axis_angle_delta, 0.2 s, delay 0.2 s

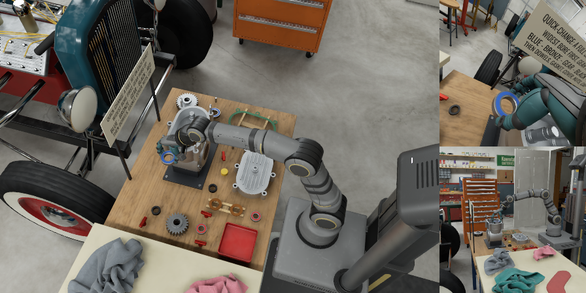R 618 -32 990, 5 17 -98, 96 -28 1, 47, tips 13 9 105, 18 69 105, 4 69 105. Base. Camera 267 558 2028, 16 -54 -83, -96 -29 1

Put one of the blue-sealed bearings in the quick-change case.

position: -1.1 -9.7 2.6; rotation: -0.01 0.03 -1.00 2.8; gripper: 3.2; thumb: 0.2 2.8 -0.6; index: -0.1 -2.0 -0.3; middle: 0.1 -1.0 -0.2
base: 0.0 0.0 0.0
